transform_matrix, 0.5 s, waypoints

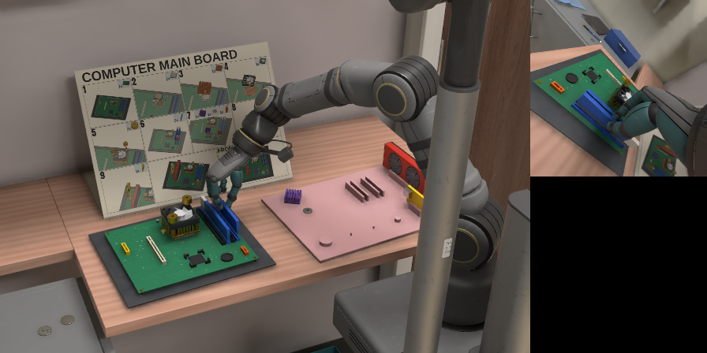R 419 305 931, -1 4 -100, -2 100 4, 0, tips 13 30 104, 14 45 105, 6 37 55. Base. Camera -859 780 1831, 78 -34 -52, -40 -92 1
matrix: -1.000 -0.020 -0.008 0.419 -0.020 0.999 0.038 0.305 0.007 0.039 -0.999 0.931; gripper: 0.000; thumb: 0.013 0.030 0.104; index: 0.014 0.045 0.105; middle: 0.006 0.037 0.055
base: 0.000 0.000 0.000

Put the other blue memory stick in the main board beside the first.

matrix: -1.000 0.003 -0.013 0.418 0.002 0.998 0.068 0.304 0.014 0.068 -0.998 0.923; thumb: 0.015 0.037 0.102; index: 0.015 0.040 0.103; middle: 0.006 0.037 0.054
